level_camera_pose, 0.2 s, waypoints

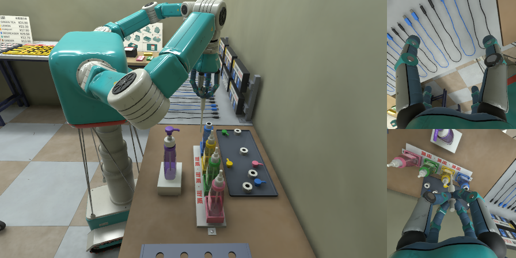R 44 272 585, 0 100 0, 36 0 93, 8, tips 0 -10 122, 13 0 124, 0 11 122, -12 0 124. L -14 309 1146, 0 100 0, 31 0 -95, 126, tips 0 73 123, 73 0 123, 0 -73 123, -73 0 123. Base. Camera 602, 3 57 82, 100 -5 0
R511568396500600500536500593008t500500500i500500500m500500500r500500500 L496577536500600500531500405126t500500500i500500500m500500500r500500500 B500500500

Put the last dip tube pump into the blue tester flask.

R516568408500600500536500593000t500522484i466500471m500469476r534500471
